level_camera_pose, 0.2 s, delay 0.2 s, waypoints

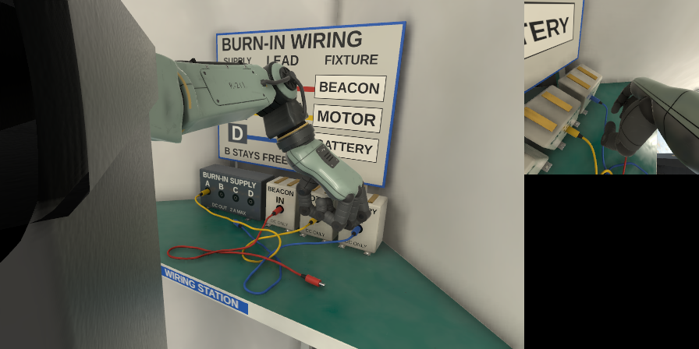R 125 257 551, -2 98 20, 86 12 -49, 10, tips 22 36 128, 24 77 130, 8 52 88, -14 48 79. Base. Camera 327, 1 28 96, 100 -2 0
R531564388498598520586512451010t500500500i500500500m500500500r500500500 B500500500

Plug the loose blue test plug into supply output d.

R519564394498598518591509460011t500499500i500499500m500501500
